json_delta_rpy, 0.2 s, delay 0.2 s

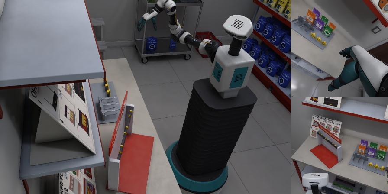R 406 -463 386, 0 0 -100, 100 0 0, 96, tips 15 -12 123, 21 106 124, 4 106 125, -13 107 122, -28 104 102. Base. Camera 1024 1140 1226, -29 -71 -65, -95 31 10

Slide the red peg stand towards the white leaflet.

{"arm": {"position": {"x": -0.1, "y": -0.7, "z": 0.2}}, "base": {"forward": 9.9, "left": 41.4, "turn_left": 6.8}}
